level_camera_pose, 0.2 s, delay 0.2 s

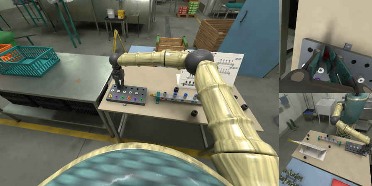R -158 598 624, -1 100 0, 99 1 -16, 18. Base. Camera 618, 0 74 67, 100 0 0
R461650406499600500599501484018 B500500500

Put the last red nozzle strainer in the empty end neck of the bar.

R461644406499600500599501484009
